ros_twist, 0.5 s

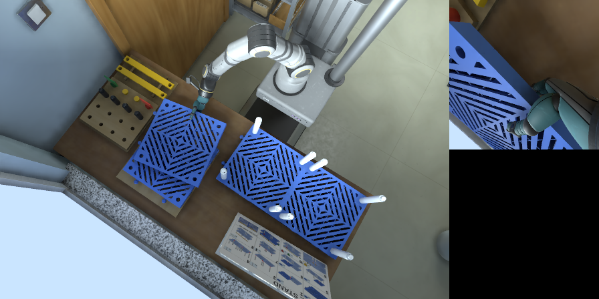R 448 -258 78, 99 17 1, 1 0 -100, 46, tips 12 10 105, 18 68 105, 3 68 105. Base. Camera 700 88 1264, -18 -13 -98, -56 83 -1

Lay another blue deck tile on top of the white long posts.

twist: {linear: {x: 0.000, y: 0.000, z: 0.000}, angular: {x: 0.00, y: 0.00, z: 0.00}}
gripper: {position: 0.008}
thumb: {thumb_x: 0.007, thumb_y: 0.059, thumb_z: -0.006}
index: {index_x: 0.001, index_y: -0.043, index_z: -0.009}
middle: {middle_x: 0.000, middle_y: -0.040, middle_z: -0.012}
cmd_vel: {linear: {x: 0.000, y: 0.000}, angular: {z: 0.000}}
